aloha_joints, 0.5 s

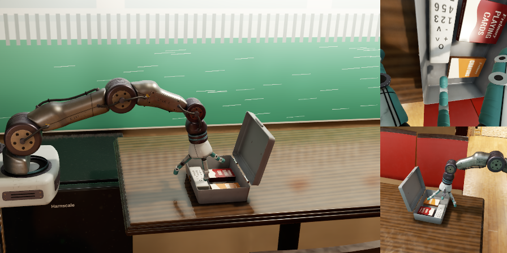R joints -3 63 49 57 27, 602 27 1078, 18 1 -98, 89 -42 16, 118, tips 0 -93 106, 80 46 109, -10 6 124. Torso joints 802. Camera 253 -1485 1830, 18 92 -35, 98 -18 3
[-0.047, 1.101, 0.862, 0.992, 0.478, 0.99, 0.000, -0.093, 0.106, 0.080, 0.046, 0.109, -0.010, 0.006, 0.124, 0.802]

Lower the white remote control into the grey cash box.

[-0.053, 1.052, 0.764, 1.139, 0.485, 0.99, 0.000, -0.094, 0.106, 0.083, 0.048, 0.105, -0.010, 0.006, 0.123, 0.802]
